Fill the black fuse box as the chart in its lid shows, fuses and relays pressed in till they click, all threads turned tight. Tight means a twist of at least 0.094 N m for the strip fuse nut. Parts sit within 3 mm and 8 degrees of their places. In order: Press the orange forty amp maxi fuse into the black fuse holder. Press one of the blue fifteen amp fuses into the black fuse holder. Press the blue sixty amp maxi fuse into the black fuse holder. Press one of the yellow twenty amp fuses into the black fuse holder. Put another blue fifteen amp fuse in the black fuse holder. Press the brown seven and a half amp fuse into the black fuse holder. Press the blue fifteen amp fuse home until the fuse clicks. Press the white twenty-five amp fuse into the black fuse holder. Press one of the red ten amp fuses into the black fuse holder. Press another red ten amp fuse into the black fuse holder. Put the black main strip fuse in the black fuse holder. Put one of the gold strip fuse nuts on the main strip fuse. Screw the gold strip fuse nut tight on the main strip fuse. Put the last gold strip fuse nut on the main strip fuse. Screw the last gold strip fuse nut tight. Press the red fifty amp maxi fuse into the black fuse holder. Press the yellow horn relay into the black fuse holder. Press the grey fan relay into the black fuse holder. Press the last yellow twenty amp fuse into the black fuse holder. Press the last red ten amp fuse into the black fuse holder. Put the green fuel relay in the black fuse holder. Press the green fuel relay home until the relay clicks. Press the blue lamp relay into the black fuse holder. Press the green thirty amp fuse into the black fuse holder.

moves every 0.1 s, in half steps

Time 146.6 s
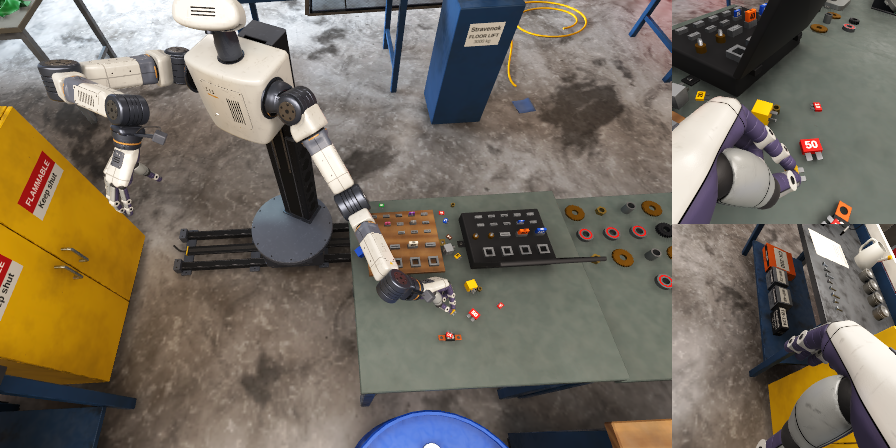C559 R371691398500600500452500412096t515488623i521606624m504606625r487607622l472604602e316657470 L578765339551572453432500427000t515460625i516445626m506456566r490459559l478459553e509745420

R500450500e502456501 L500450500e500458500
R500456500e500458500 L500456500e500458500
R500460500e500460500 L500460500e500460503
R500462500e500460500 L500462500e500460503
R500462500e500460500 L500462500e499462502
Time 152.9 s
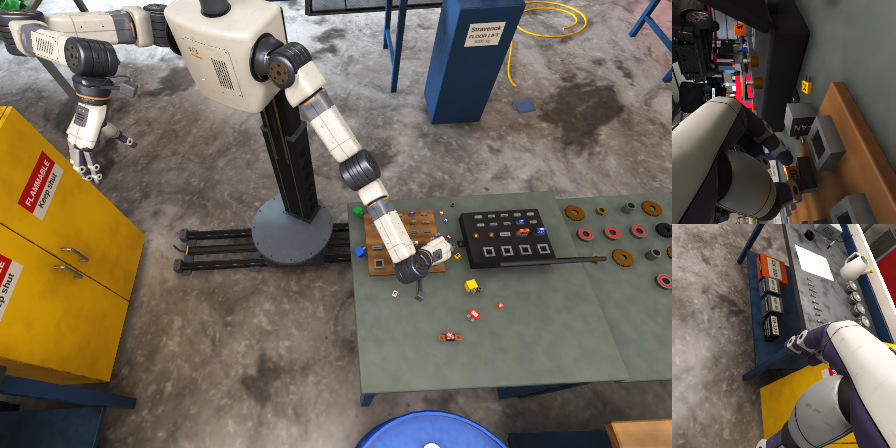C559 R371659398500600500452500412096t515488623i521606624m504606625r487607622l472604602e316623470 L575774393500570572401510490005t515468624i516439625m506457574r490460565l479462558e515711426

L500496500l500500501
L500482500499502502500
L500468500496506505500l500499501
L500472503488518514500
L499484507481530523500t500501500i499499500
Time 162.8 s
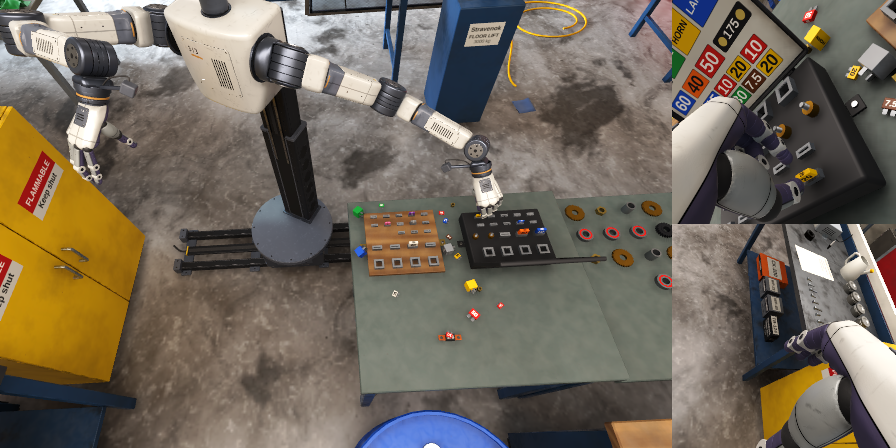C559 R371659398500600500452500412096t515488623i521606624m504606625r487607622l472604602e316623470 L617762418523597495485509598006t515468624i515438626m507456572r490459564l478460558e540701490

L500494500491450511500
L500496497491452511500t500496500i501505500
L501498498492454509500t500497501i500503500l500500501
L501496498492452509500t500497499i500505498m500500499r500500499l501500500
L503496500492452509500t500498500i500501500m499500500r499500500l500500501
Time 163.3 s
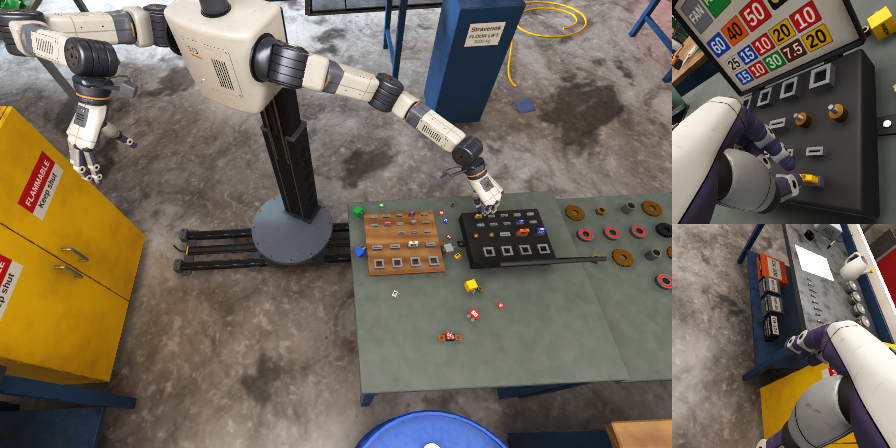C559 R371659398500600500452500412096t515488623i521606624m504606625r487607622l472604602e316623470 L617760418516599497443512581000t515462624i516446625m507457574r490460566l479461559e538701495

L503496500494452511500
L501496498495446512500
L501496498495440512500
L501494498497436510500
L503494500498436512500
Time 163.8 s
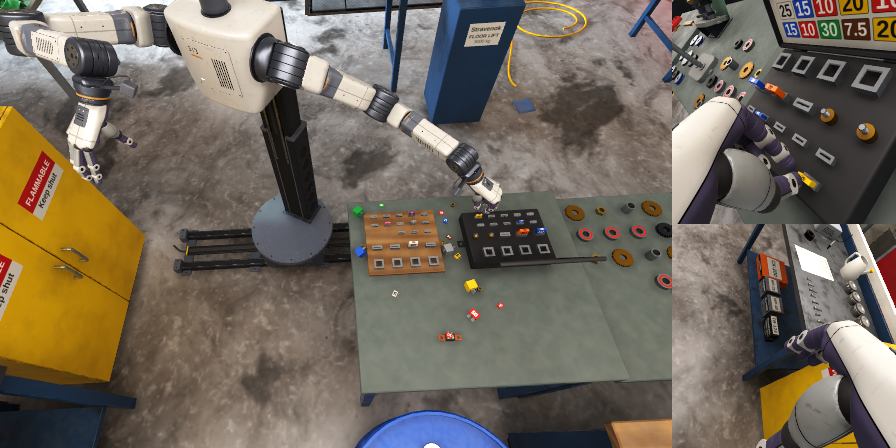C559 R371659398500600500452500412096t515488623i521606624m504606625r487607622l472604602e316623470 L617759418507600498409507541000t515462624i516444626m506457574r490460566l479461560e535708491

L503494500498436512500
L503496500501438511500
L503504500502450507500
L501508498502466504500
L500508500502482504500
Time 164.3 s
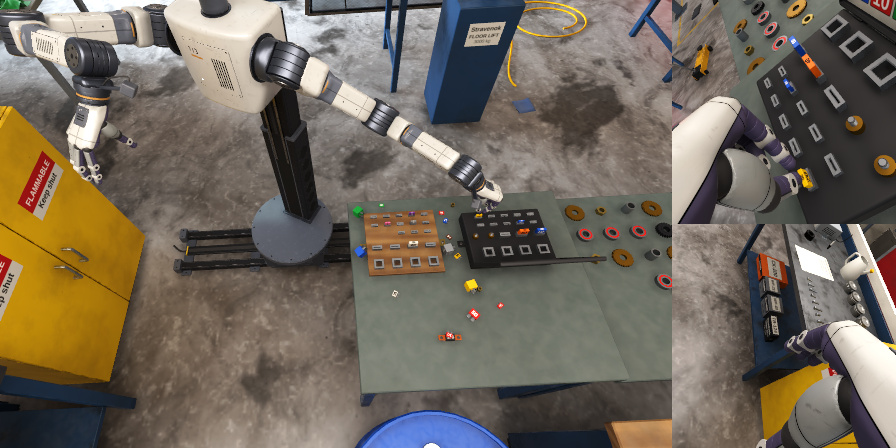C559 R371659398500600500452500412096t515488623i521606624m504606625r487607622l472604602e316623470 L617760418500600500400500498000t515462624i516444626m506457574r490460566l479461560e534711479

hold
hold
L499500502
L499502502
L499516502
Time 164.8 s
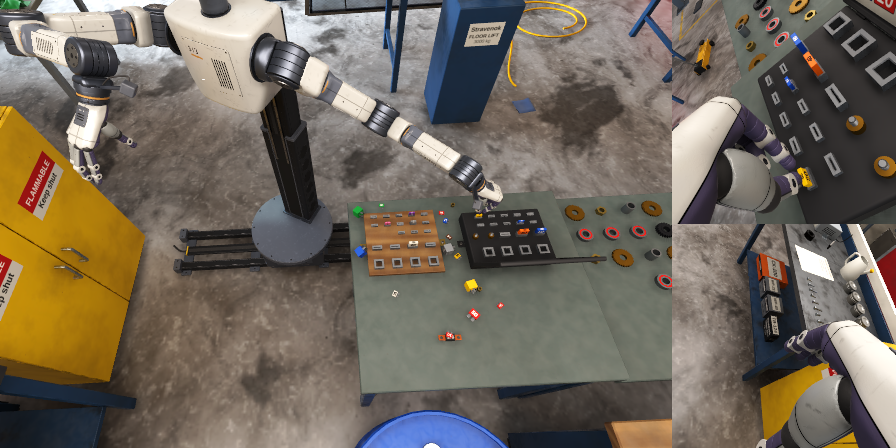C559 R371659398500600500452500412096t515488623i521606624m504606625r487607622l472604602e316623470 L617760418500600500400500497000t515462624i516444626m506457574r490460566l479461560e534711478

L499528504
L499532504502500501500
L499532507503500503500
L498534509505500504500
L497540510506500505500
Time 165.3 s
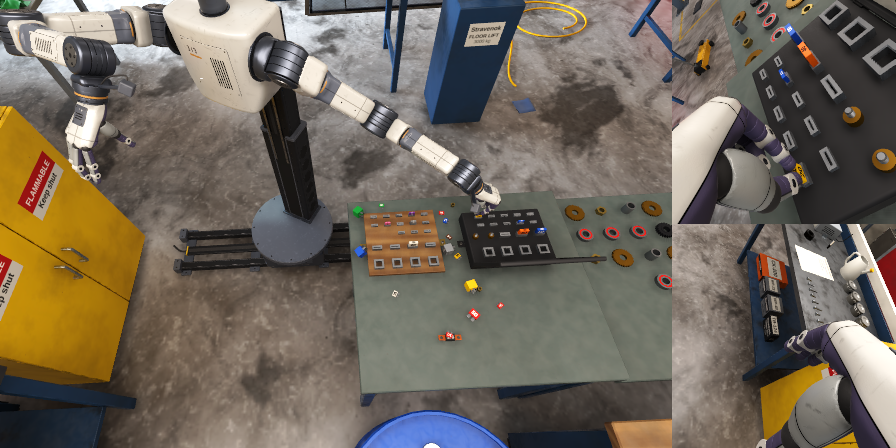C559 R370659398500600500452500412096t515488623i521606624m504606625r487607622l472604602e316623470 L617764419500600501400500498000t515462624i516445626m506457574r490460566l479461560e534712477

L497542510505498507500
Lt499500500i499499500
hold
hold
L498522506500500503500
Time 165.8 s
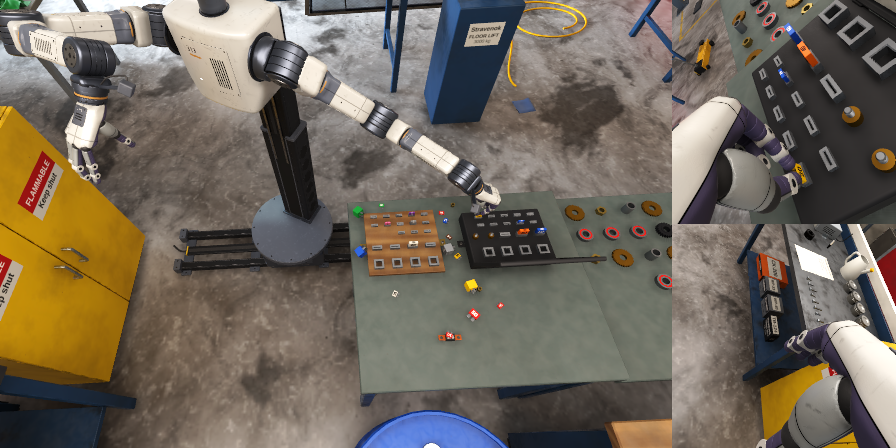C559 R369659399500600500452500412096t515488623i521606624m504606625r487607622l472604602e316623470 L617764419500600501400500498000t515462624i516444625m506456575r490460566l479461560e534712476

L499502502499500502500
L501482498500500500500
L501462498500500500500
L498466499
L497482500
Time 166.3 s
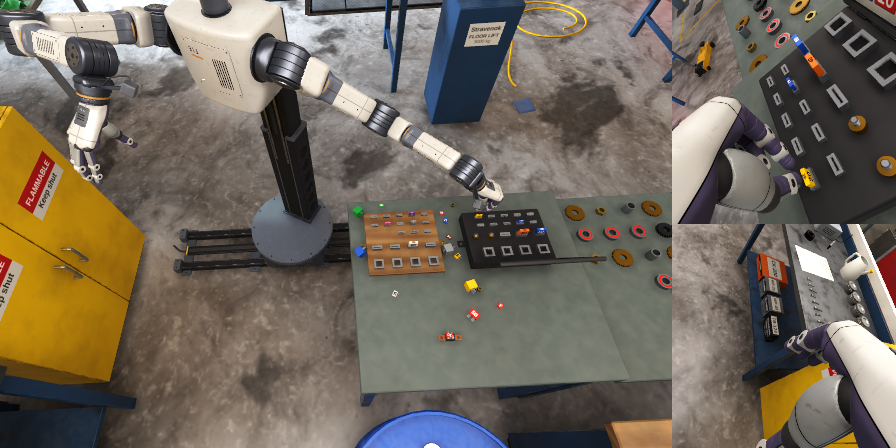C559 R371659398500600500452500412096t515488623i521606624m504606625r487607622l472604602e316623470 L617759418500600501400500498000t515462624i516444626m506457575r490460566l479461560e534711478

Li500501500
hold
hold
hold
hold
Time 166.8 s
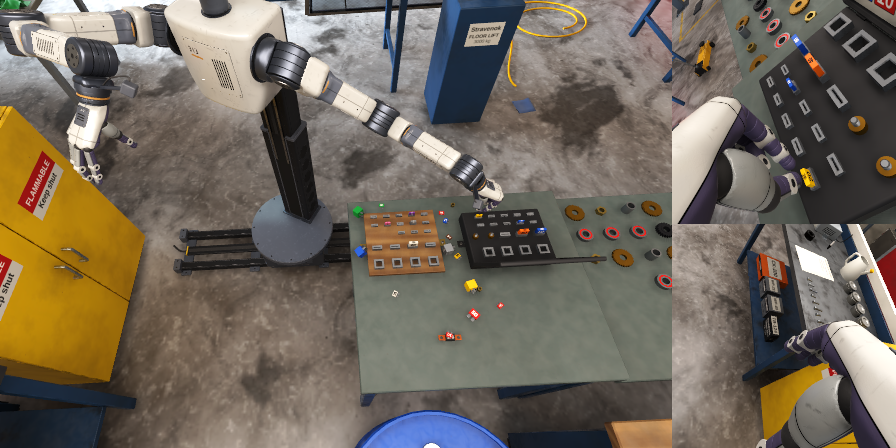C559 R371659398500600500452500412096t515488623i521606624m504606625r487607622l472604602e316623470 L617759418500600501400500498000t515462624i516444626m506457575r490460566l479461560e534711478

L499500502
hold
hold
hold
L495500493498512499500t500504500i499496500
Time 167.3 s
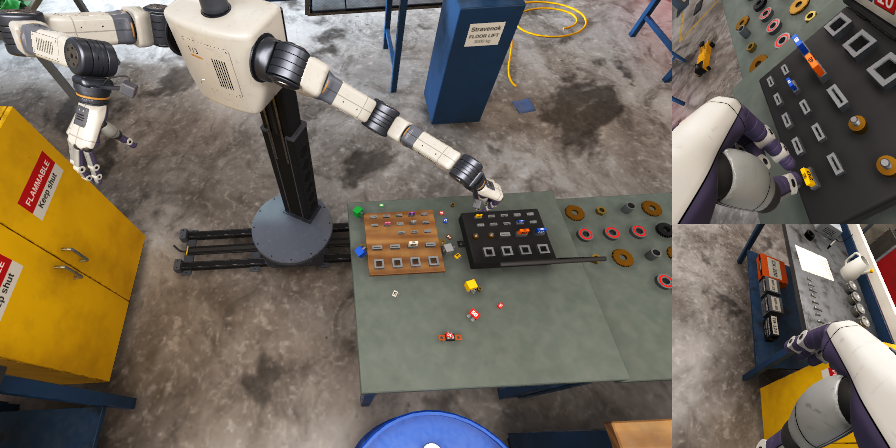C559 R371659398500600500452500412096t515488623i521606624m504606625r487607622l472604602e316623470 L617759418500600501400500499000t515462624i516444626m506457575r490460566l479461560e534711478

L487498487498526496500
L478494479498542493500
L470492470498556493500e500492544
L467494467498562493500i500499500
L467494467498564493500
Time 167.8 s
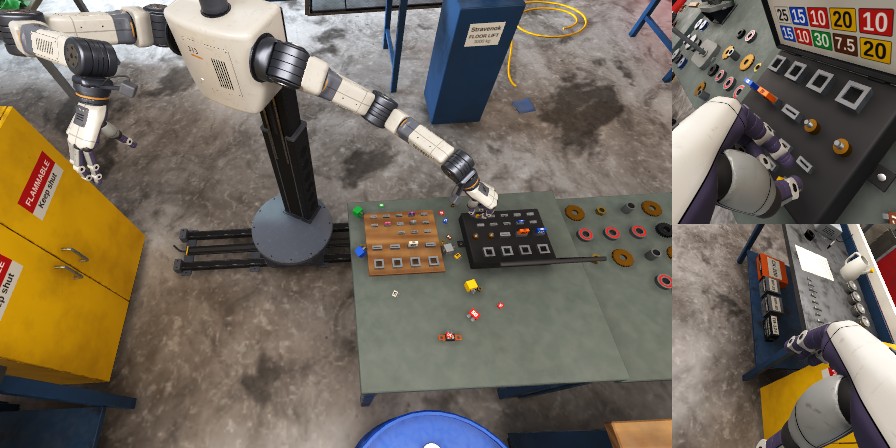C559 R371659398500600500452500412096t515488623i521606624m504606625r487607622l472604602e316623470 L610757411506600498410506543001t515466624i516441626m506456575r490460566l479461560e534710487

L467494467499564492500
L468492466501564490500
L468492466501564490500
L467492465501566490500
L468492466503566490500e517476498
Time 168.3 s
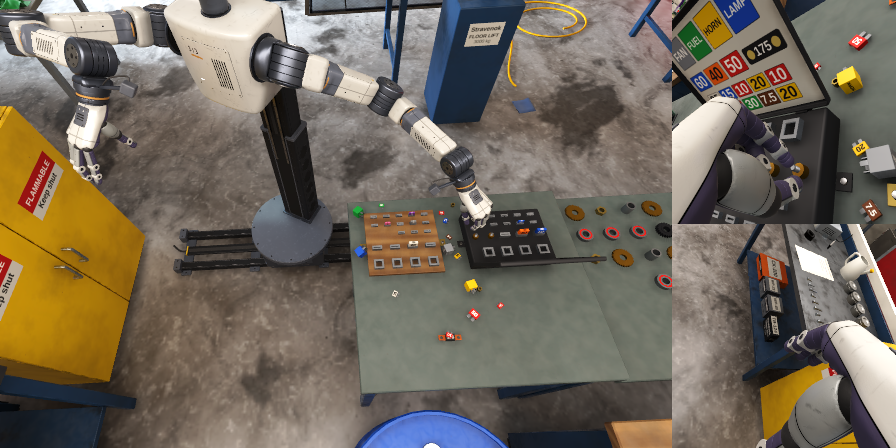C559 R371659398500600500452500412096t515488623i521606624m504606625r487607622l472604602e316623470 L602755402513599494451512587002t515466624i516441626m506456575r490460566l479461560e538703493

L468492466505564488500e509492486
L467492465505564488500e509492479
L467492465505564488500
L468494466506564487500
L467494467509564486500
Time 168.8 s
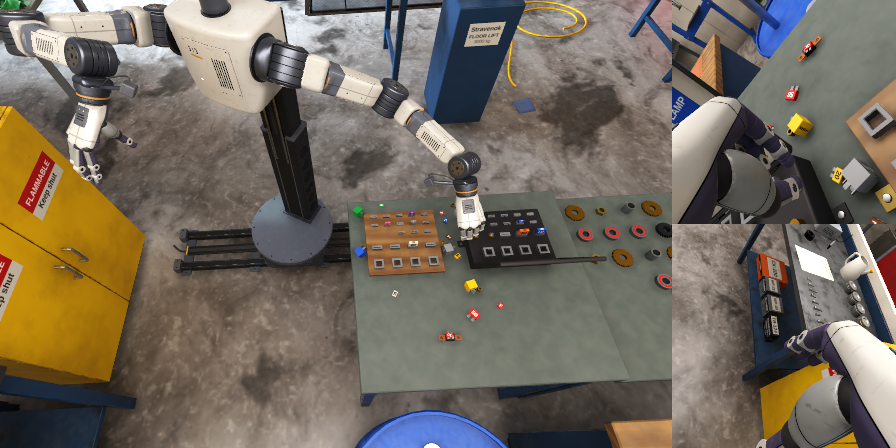C559 R371659398500600500452500412096t515488623i521606624m504606625r487607622l472604602e316623470 L593753392520598490508509599002t515466624i516441626m506456575r490460566l479461560e541700487

L466492466510564485500
L467492465510564485500
L468494466510562485500
L467494465511564483500
L467494467513562485500
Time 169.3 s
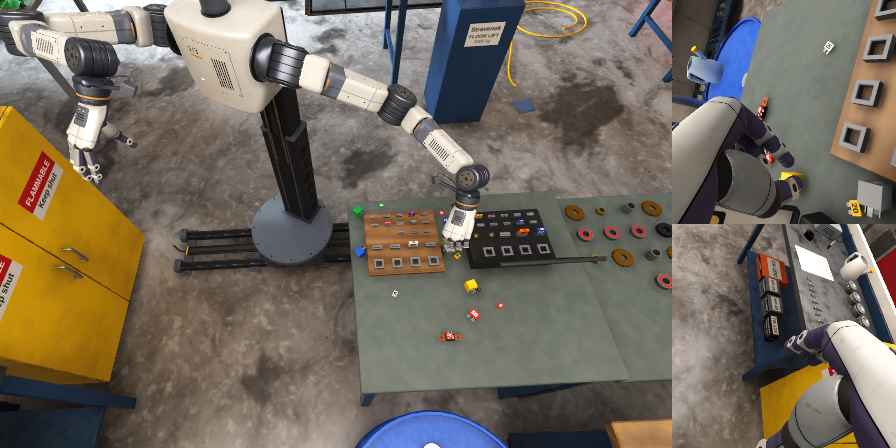C559 R371659398500600500452500412096t515488623i521606624m504606625r487607622l472604602e316623470 L585751383527595486563494578002t515466624i516441626m506456575r490460566l479461560e545695475

L467494467514562483500
L467498470514560483500l500500499
L466500472515560482500
L464500475515560482500
L462502476517560483500e504466446
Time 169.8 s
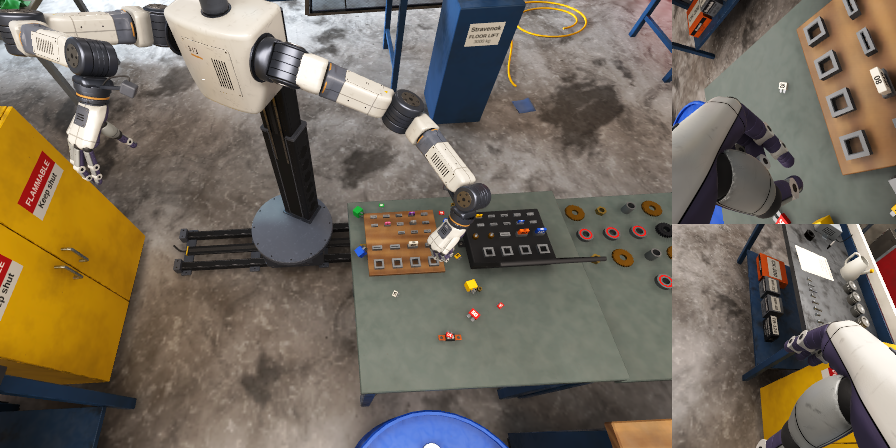C559 R371659398500600500452500412096t515488623i521606624m504606625r487607622l472604602e316623470 L576751375533593482591473530002t515466624i516441626m506456575r490460566l478461559e547688460

L461506478518560481500e502464444
L461510478519558480500e498466446
L460512482519558480500e495470449
L460512485519558480500
L457514485519558480500
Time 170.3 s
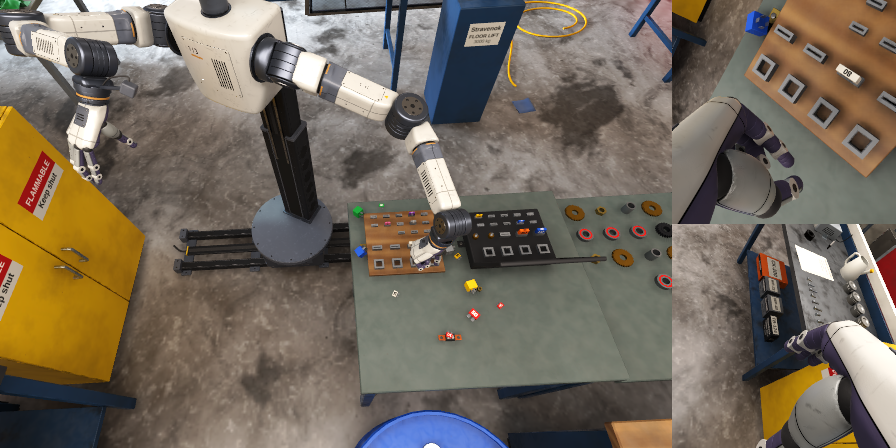C559 R371659398500600500452500412096t515488623i521606624m504606625r487607622l472604602e316623470 L566754369540589479585455473002t515466624i516441626m506456575r490460566l478461559e547680446

L458518488522556480500
L456520490524556478500
L456520490524556478500
L460520492524552478500
L462520492524552478500
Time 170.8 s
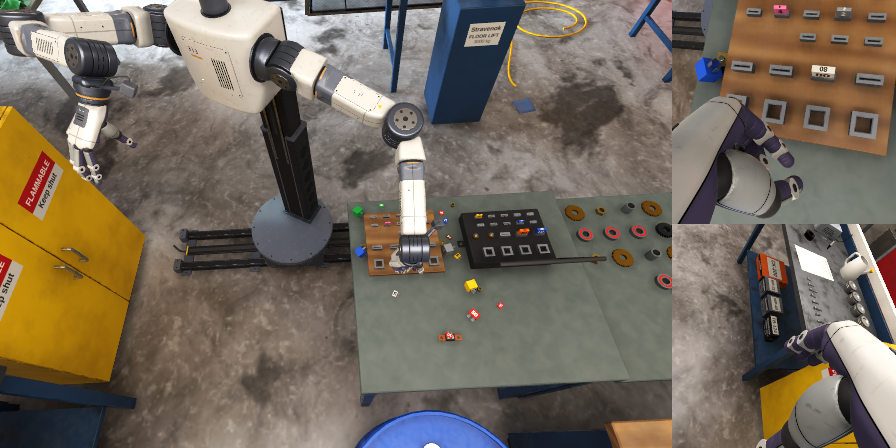C559 R371659398500600500452500412096t515488623i521606624m504606625r487607622l472604602e316623470 L555759366546585476550452428002t515466624i516441626m506456575r490460566l478461559e542675432

L460522492525552479500
L456522490526552478500
L455520489526554475500
L455520489527554473500
L456520490527552473500
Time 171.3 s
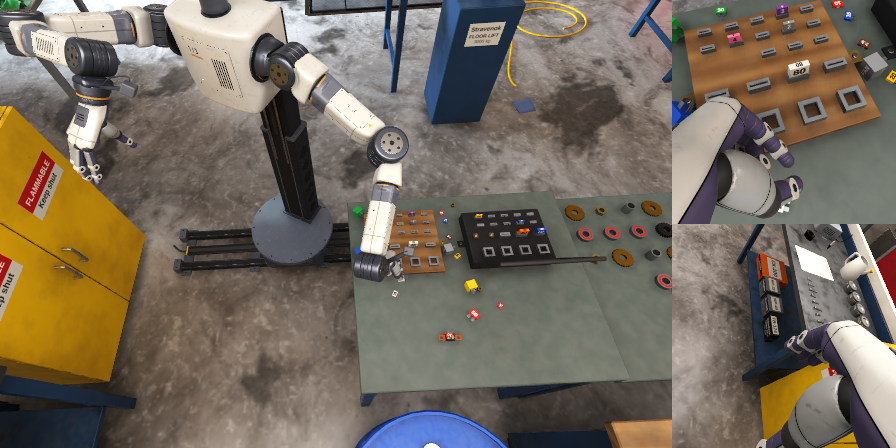C559 R371659398500600500452500412096t515488623i521606624m504606625r487607622l472604602e316623470 L544764363551581472498469405002t515466624i516441626m506456575r490460566l478461559e533688425

L455520489529552475500
L456520490530550473500
L458522491527548473500
L467526493522538480500
L478528495516524487500
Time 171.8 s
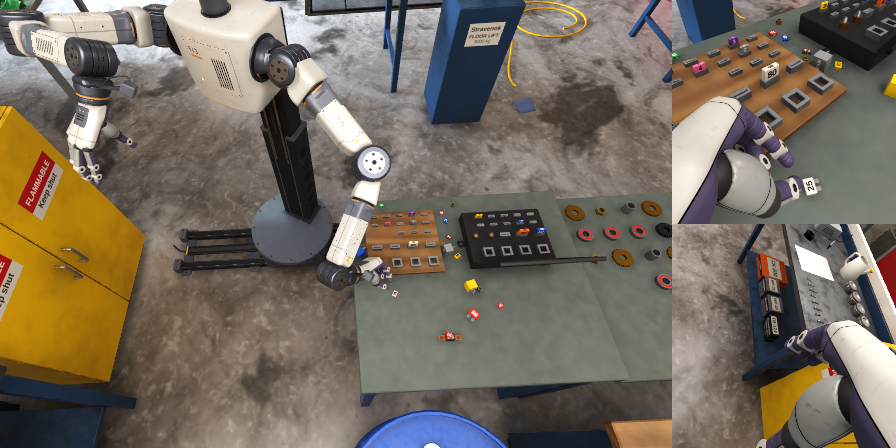C559 R371659398500600500452500412096t515488623i521606624m504606625r487607622l472604602e316623470 L534770361556577470455497411002t515466624i516441626m506456575r490460566l478461559e522697419

L491520498509512492500
L497510500
hold
hold
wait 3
L500498500
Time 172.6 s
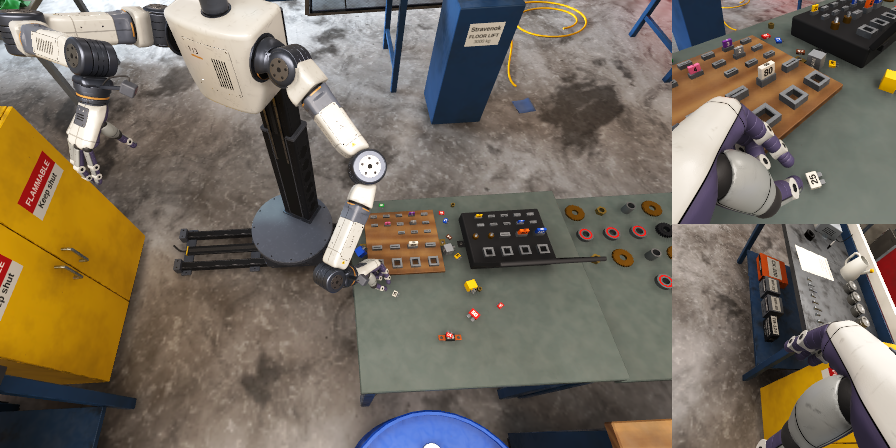C559 R371659398500600500452500412096t515488623i521606624m504606625r487607622l472604602e316623470 L533772360557577470452501412002t515466624i516441626m506456575r490460566l478461559e519700418

hold
hold
hold
L511508496
L522518489
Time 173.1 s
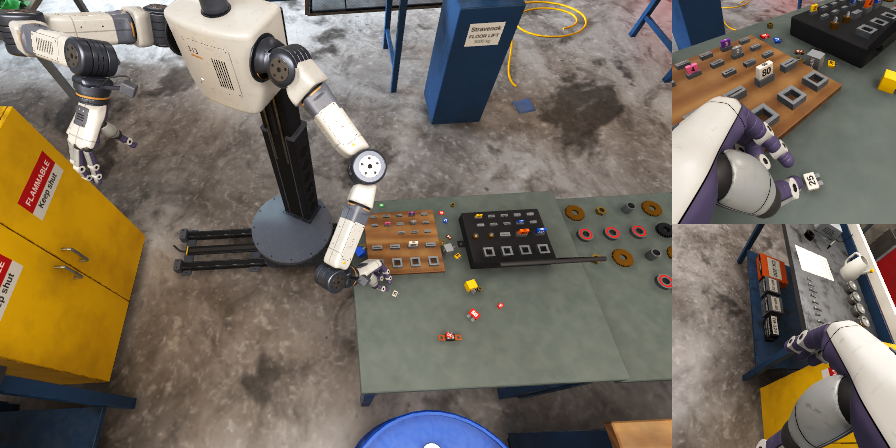C559 R371659398500600500452500412096t515488623i521606624m504606625r487607622l472604602e316623470 L535773360557577470453501412002t515466624i516441626m506456575r490460566l478461559e519700418

L528528485497500500500
L528532485
L518530491
L505522497500502500500
L500512500
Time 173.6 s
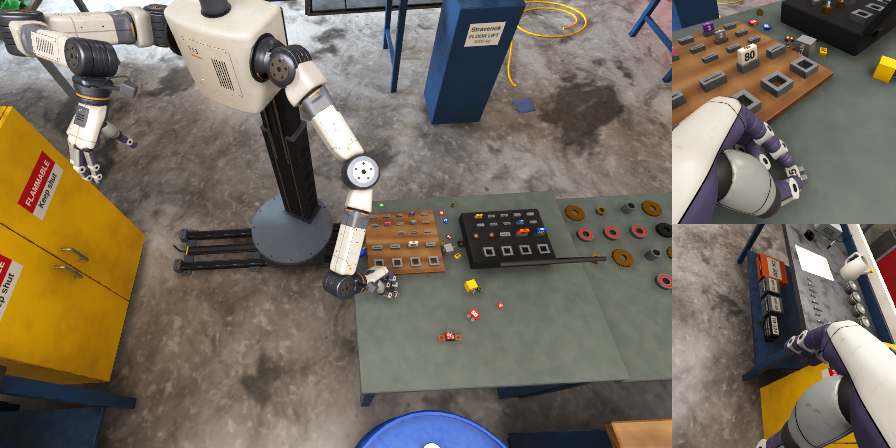C559 R371659398500600500452500412096t515488623i521606624m504606625r487607622l472604602e316623470 L539780357557576469452500412002t515466624i516441626m506456575r490460566l478461559e515703417

L500504500
hold
hold
Lt500496500i501505500
hold
Lt499495500i500506500
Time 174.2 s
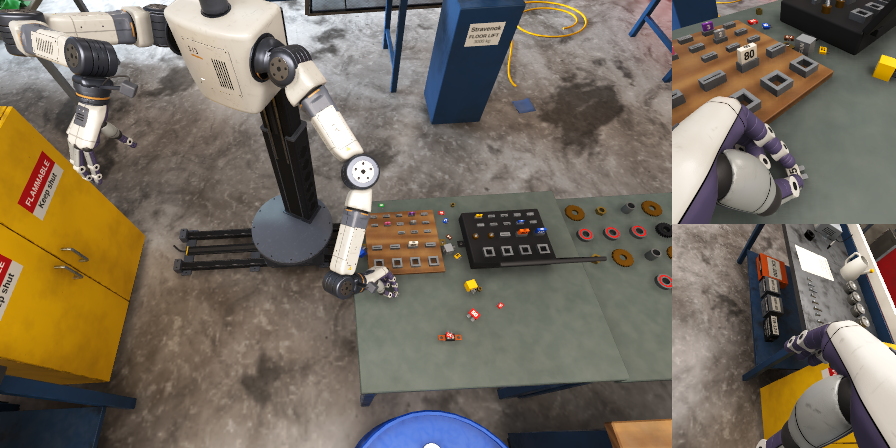C559 R371659398500600500452500412096t515488623i521606624m504606625r487607622l472604602e316623470 L539780357556576469452499412000t516464625i516443626m506456575r490460566l478461559e514703417

Lt499495500i500506499
Lt499494500
Lt499497499
Lt499494497i501508497m501500499r500500499
Lt500489495i502513495m501500497r501500497l501500497
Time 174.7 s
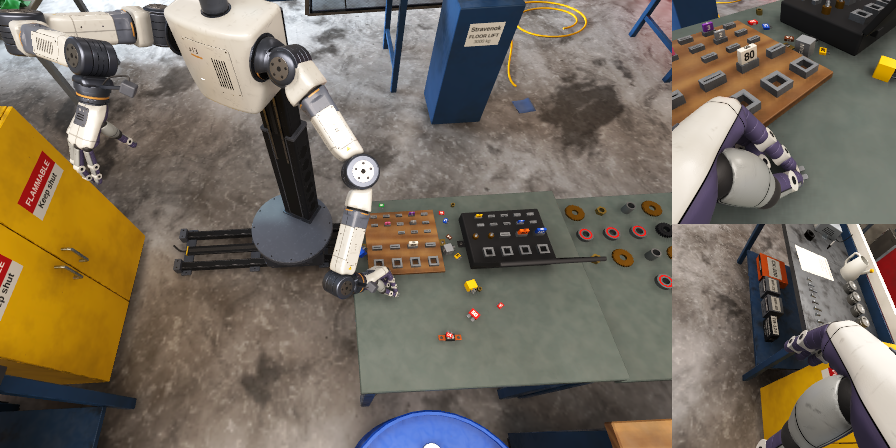C559 R371659398500600500452500412096t515488623i521606624m504606625r487607622l472604602e316623470 L539779357557576469452499412000t516462625i516446626m506457574r490460566l478461559e514703417

L500502500t501485494i503516493
L500494500i503516494m500500497r500500497
L500482500m500500497r500500497l501499498
L501470498t500489496i501512496m500500497r500500497l501499498
L500464500t500493498i500508497m500500497r500500497l500500498
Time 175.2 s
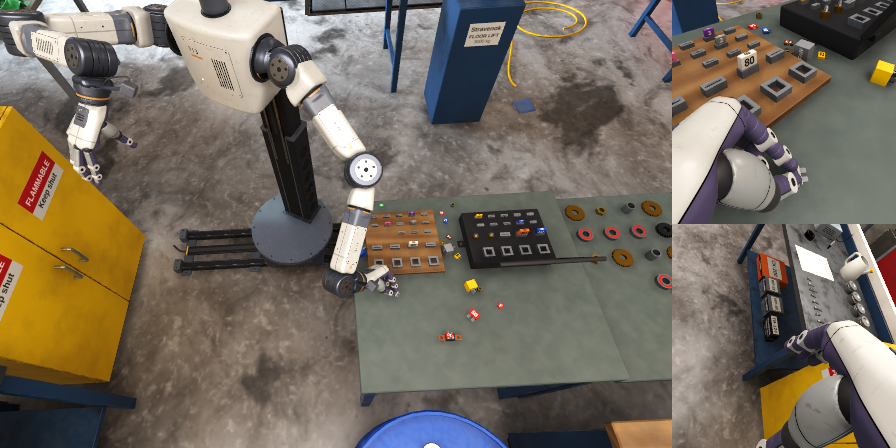C559 R371659398500600500452500412096t515488623i521606624m504606625r487607622l472604602e316623470 L539776357556576469452499412000t515462624i517447626m507456569r490460561l479460555e517701418

L502474501t501493498m500500497r500500497l500500498
Lm500500497r500499498
Ll500499499
hold
Lm500499499r499498499
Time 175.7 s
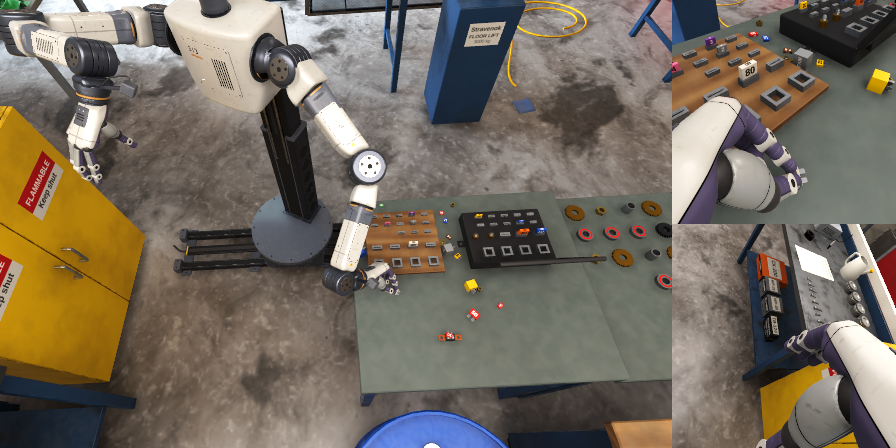C559 R371659398500600500452500412096t515488623i521606624m504606625r487607622l472604602e316623470 L539773358556576469452500412000t514463625i516448626m507456566r491459559l479459553e519699418

hold
L494500508
L485500521
L474500538
L464500556
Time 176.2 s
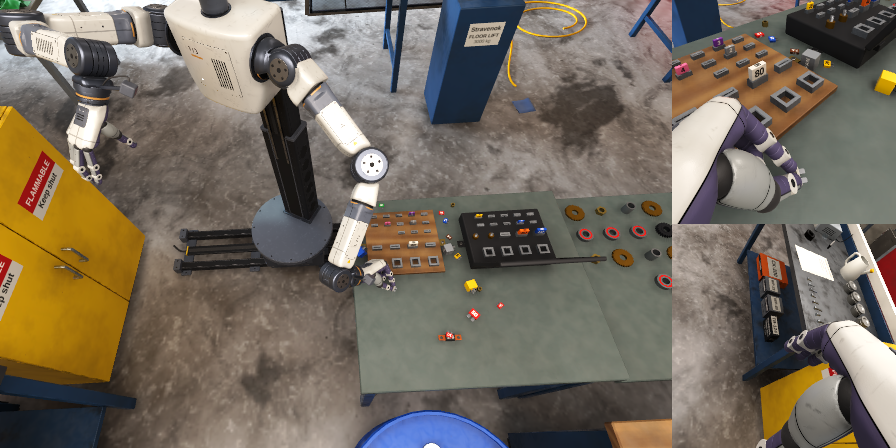C559 R371659398500600500452500412096t515488623i521606624m504606625r487607622l472604602e316623470 L536773362556576469452499412000t514463625i516448626m507455565r490458558l478459553e521699420

L463500557e524486512
L469500547t501490497i501509497e516484506
L479500529t502489496i502510496m500500499r500499499l500499499
Lt501491497i501509497r500499498
L499500502t501492498i501507498r500500499l500500499
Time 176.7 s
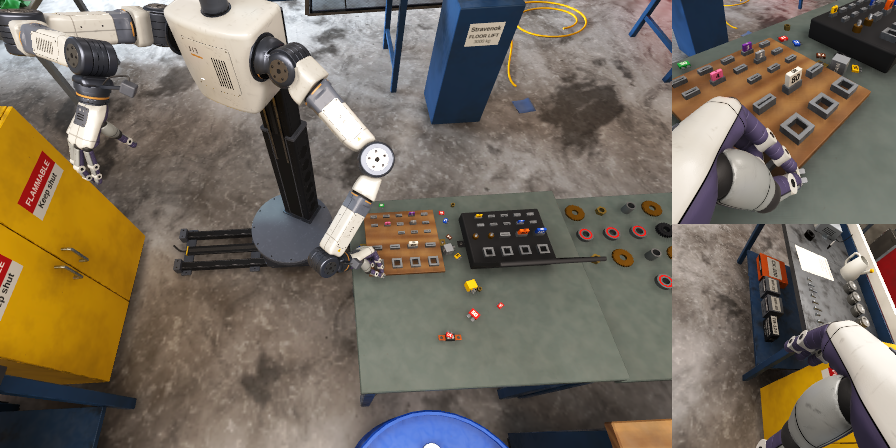C559 R371659398500600500452500412096t515488623i521606624m504606625r487607622l472604602e316623470 L529773372556576468452499412000t514463625i516447626m507455564r490457557l478458552e525696422

hold
Lm500500501r500500501
L501500498r500500501l501500501 B499503500
B494511500
L501502498 B487522500
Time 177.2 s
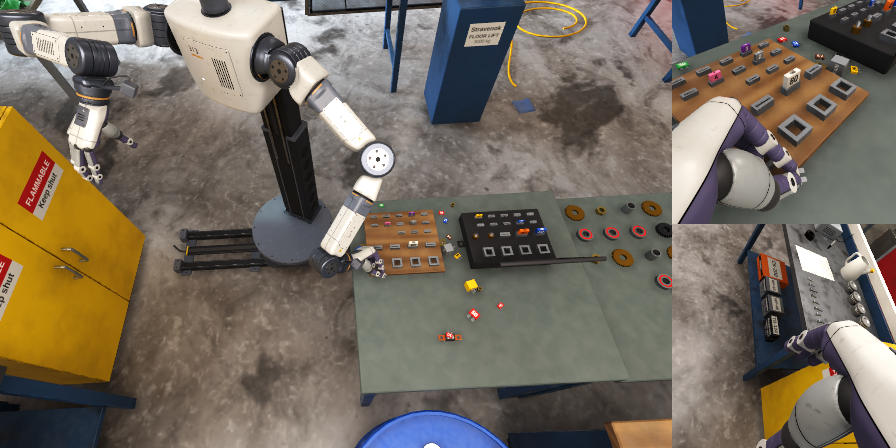C559 R371659398500600500452500412096t515488623i521606624m504606625r487607622l472604602e318623470 L531772372557576469452500412000t514462625i516448626m507455565r490458558l479459552e527696422

B481534500
B475543501
B471550501
B469555501
R501500498 B468555500
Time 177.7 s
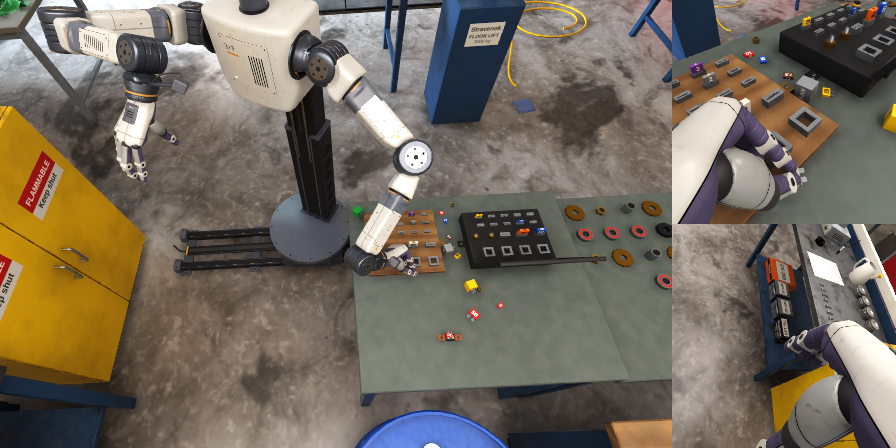C559 R400659399500600500453500412096t515488623i521606624m504606625r487607622l472604602e345623470 L559773373556576469452499412000t514462625i516448626m507455565r490458558l479459553e554696423

B469553500
B472549500
B476543501
B481533501
B486523500
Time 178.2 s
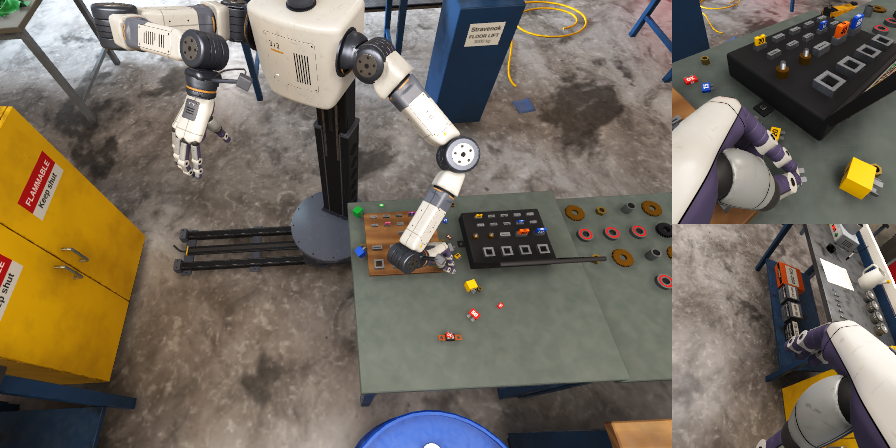C559 R429658399500600500453500412096t515488623i521606624m504606625r487607622l472604602e373623470 L588773373556577469452499412000t514462625i516448626m507455565r490458558l479459553e583696424

B494511500
hold
hold
hold
hold
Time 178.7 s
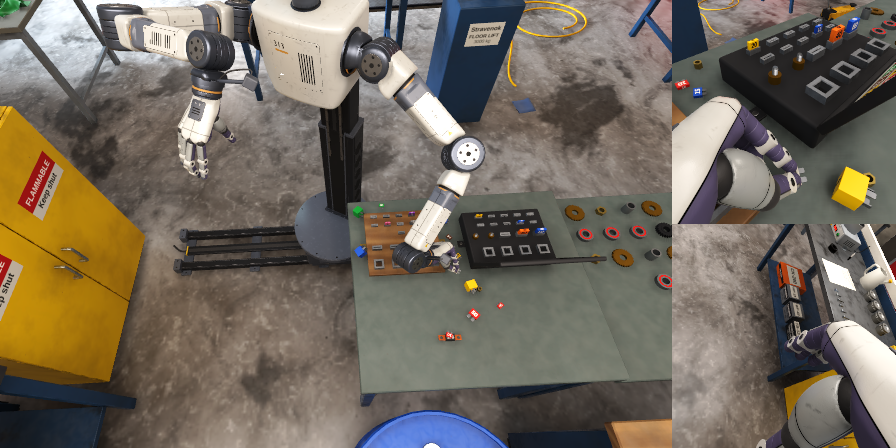C559 R430659399500600500453500412096t515488623i521606624m504606625r487607622l472604602e376623471 L589773373557576469452500412000t514462625i516448626m507455565r490458558l479459553e586696424

hold
hold
hold
hold
hold
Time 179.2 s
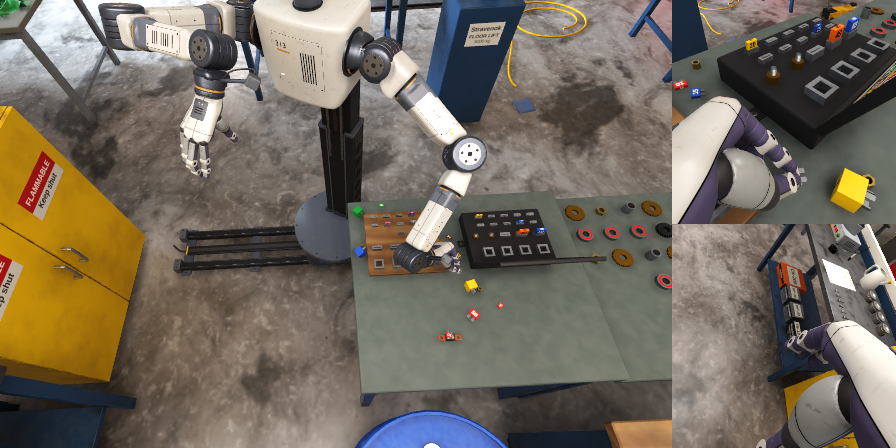C559 R432659399500600500453500412096t515488623i521606624m504606625r487607622l472604602e376623470 L590773374557576469452500412000t514462625i516448626m507455565r490458558l479459553e586696424

hold
Le499508507
Le497522516
Le498530522
Le496532523
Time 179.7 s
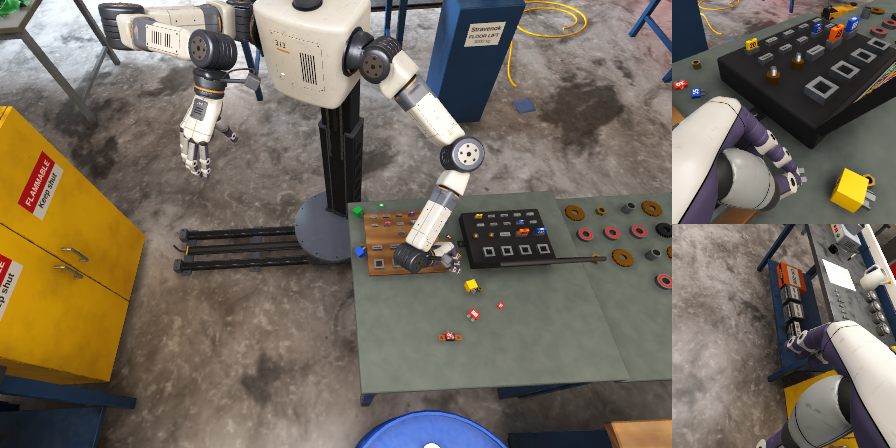C559 R432659399500600500453500412096t515488623i521606624m504606625r487607622l472604602e376623470 L590773373556576469452499412000t514462625i516448626m507455565r490458558l479459553e585700427

Le492532525
Le490532525
Le488534524
hold
hold
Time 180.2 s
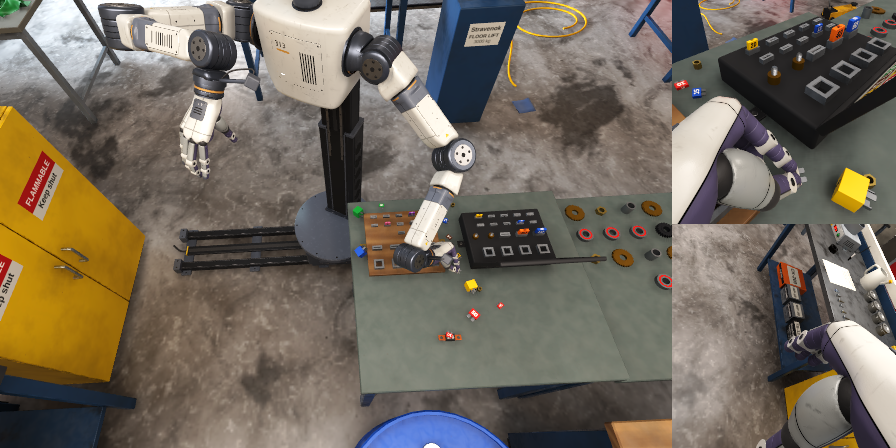C559 R431659399500600500453500412096t515488623i521606624m504606625r487607622l472604602e376623470 L590773374556577469452500412000t514462625i516448626m507455565r490458558l479459553e583708432

hold
hold
L499476502
L495454503495496503500e528466495
L483452512480484515500e542448496
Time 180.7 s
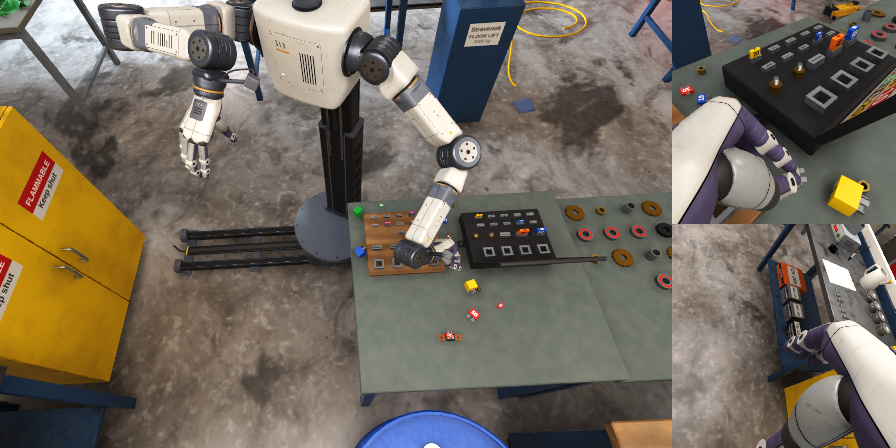C559 R431659399500600500453500412096t515488623i521606624m504606625r487607622l472604602e376623470 L590768374556576468453498412000t514462625i516448626m507455565r490458558l479459553e586705432

L466466522467470527500i501508497e547440503
L456480528461464535500t502491497i502509497m500500499r500500499l500500499e549438510
L453490531461462538500t502489496i502511496e546448520
L453496531462460539500t502487495i502512495m500500498r500499498
L453498531463460542500t502486495i502514494
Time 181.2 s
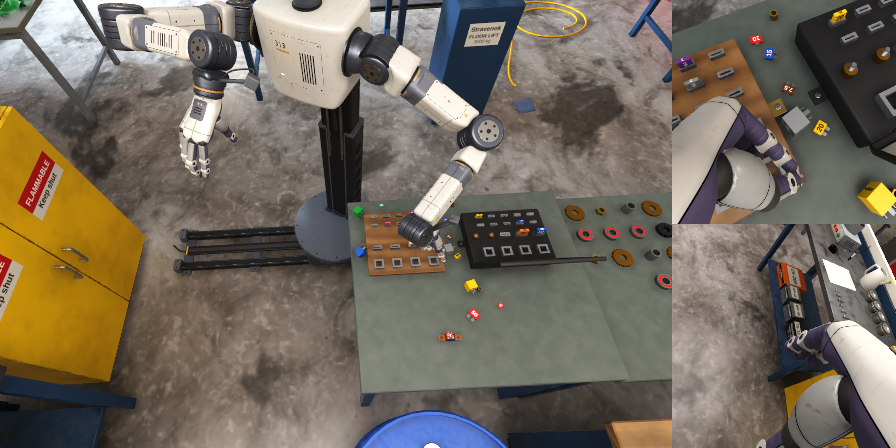C559 R431659399500600500453500412096t515488623i521606624m504606625r487607622l472604602e376623470 L577763381544578456493455411000t514462625i516447626m507455563r490457557l478459552e598691436

L452498530464460543500t502485495i502515494l500500499e539476553
L452498530466460544500i503515494e531504575
L454498530467462546500t502486495i502513495e523528594
L457496529467462546500t503485494i503514494e513542607
L457496529469462547500i502515494
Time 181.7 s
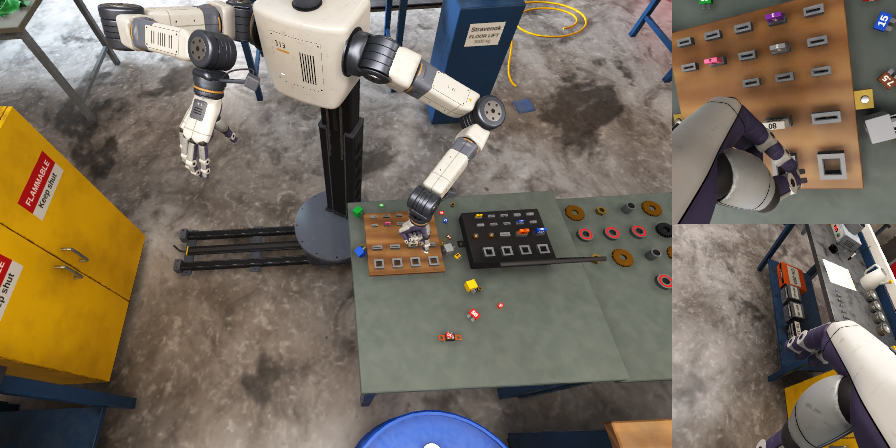C559 R431659399500600500453500412096t515488623i521606624m504606625r487607622l472604602e376623470 L564762388530578445544437436000t514462624i518448626m507455563r490457556l478459551e605693457

L454496530470462548500
L454496530473462548500t502485495
L454498530475464549500t502486495i502514494
L454498530476464550500t502485495i502515494
L454498530476464550500
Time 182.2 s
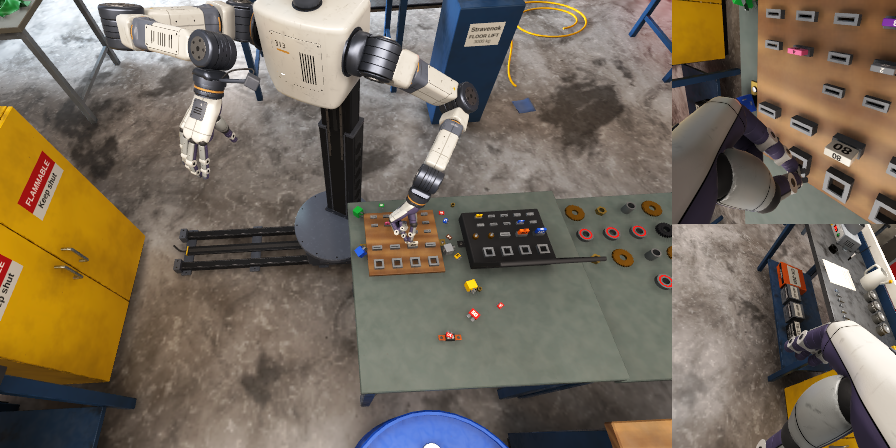C559 R431659399500600500453500412096t515488623i521606624m504606625r487607622l472604602e376623470 L551761395517574434586456473000t515462624i517447626m507455563r490457556l478459551e597707488

L456502528478466552500t501489497i500511496l500499500e432538613
L461506525479468553500t502488496i502513495e430530600
L473522517482468553500t501492497i501508497e435520581
L487538510483470551500m500500501l501500501e440516562
L497546503488478539500t501492498r500500501l501501501
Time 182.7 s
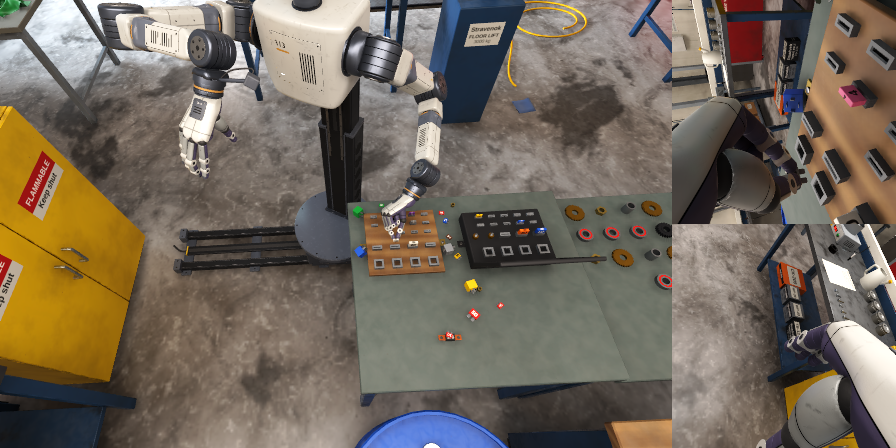C559 R431659399500600500453500412096t515488623i521606624m504606625r487607622l472604602e376623470 L543766400505566425600499505000t514463624i516447626m507455563r490457556l478458551e579714512

L501542498492486525500i501507498r500501501e474512512
L500526500497494513500m500500501e493506502
L499510502499498504500e500502500
Lr500500501l500500501
hold
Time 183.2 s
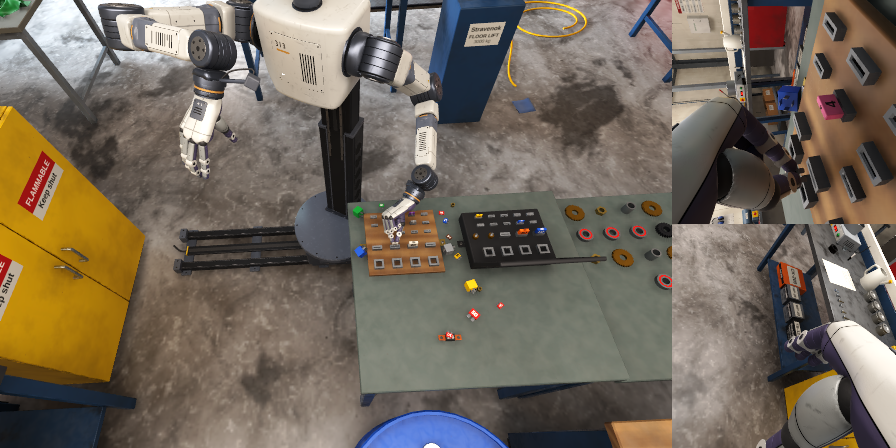C559 R431659399500600500453500412096t515488623i521606624m504606625r487607622l472604602e377623471 L543771400503564424599508510000t514462625i516447626m507455564r490458558l478459552e576716514

hold
hold
L503510500500500497500
L503518500501500496500
hold
L500504500
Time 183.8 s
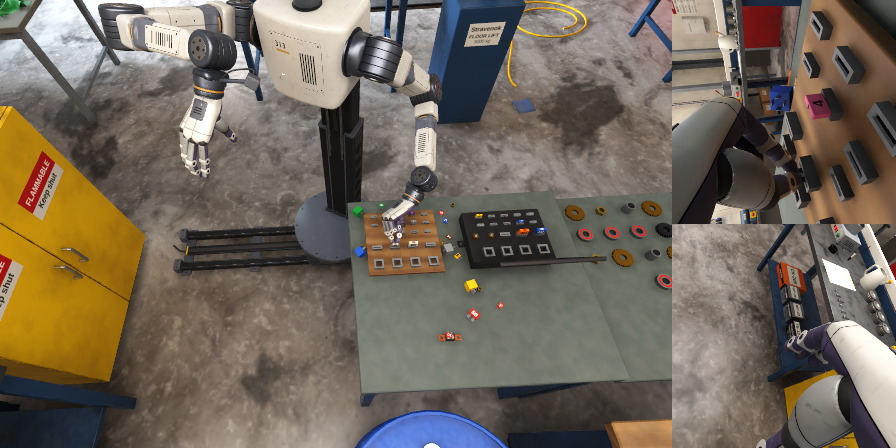C559 R431659399500600500453500412096t515488623i521606624m504606625r487607622l472604602e377623470 L544773400504565424599506510000t514462625i516447626m507455565r490458558l478459553e576716513

hold
hold
L500504500
L500508500m500500501
Lt502496498i501504498m500501503r500501502l501500501
